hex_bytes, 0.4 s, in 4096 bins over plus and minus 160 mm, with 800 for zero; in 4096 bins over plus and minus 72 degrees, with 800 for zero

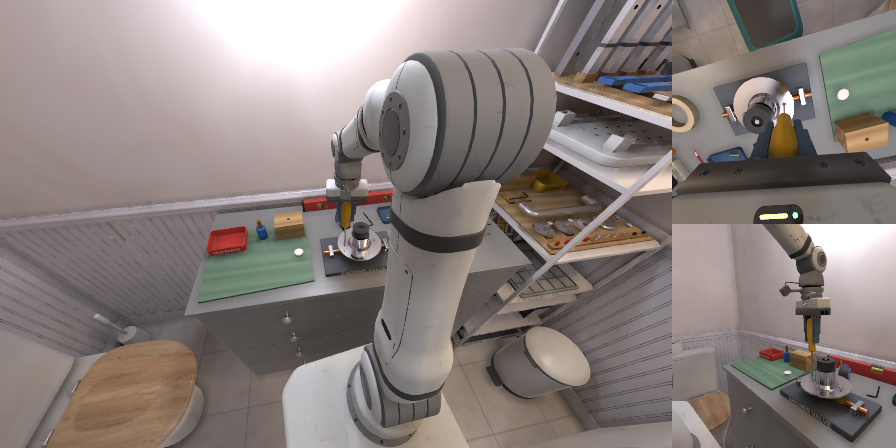R 30 469 504, 0 100 0, -100 0 0, 27. Base. Camera 664, 0 70 71, 100 0 0

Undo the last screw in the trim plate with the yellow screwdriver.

7FF8057CA8008029D4FFA800800800
